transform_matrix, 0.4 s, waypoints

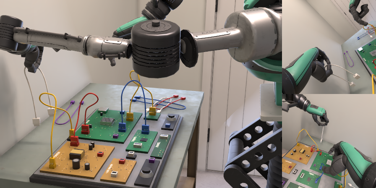R 443 96 229, 0 37 -93, 100 -1 0, 32, tips 15 14 124, 15 79 125, 6 44 74, -10 40 66, -22 39 60. L 659 196 225, 22 -43 -87, -12 88 -46, 0, tips 17 -40 107, 19 -52 109, 7 -45 63, -10 -43 56, -22 -42 51. Base. Camera 111 1153 514, 25 -91 -32, -97 -26 0
right matrix: 0.007 1.000 0.001 0.443 0.927 -0.007 0.375 0.096 0.375 -0.001 -0.927 0.229; gripper: 0.032; thumb: 0.015 0.014 0.124; index: 0.015 0.079 0.125; middle: 0.006 0.044 0.074; ring: -0.010 0.040 0.066; little: -0.022 0.039 0.060
left matrix: -0.967 -0.124 0.224 0.659 -0.212 0.877 -0.431 0.196 -0.143 -0.465 -0.874 0.225; gripper: 0.000; thumb: 0.017 -0.040 0.107; index: 0.019 -0.052 0.109; middle: 0.007 -0.045 0.063; ring: -0.010 -0.043 0.056; little: -0.022 -0.042 0.051
base: 0.000 0.000 0.000

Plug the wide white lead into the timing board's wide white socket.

right matrix: -0.012 1.000 -0.008 0.417 0.926 0.014 0.378 0.123 0.378 -0.003 -0.926 0.204; thumb: 0.015 0.015 0.124; middle: 0.007 0.044 0.074; ring: -0.010 0.040 0.067; little: -0.021 0.039 0.060
left matrix: -0.980 -0.052 0.193 0.575 -0.135 0.885 -0.445 0.201 -0.148 -0.462 -0.874 0.356; thumb: 0.018 -0.048 0.102; index: 0.021 -0.044 0.104; ring: -0.011 -0.042 0.056; little: -0.021 -0.042 0.051
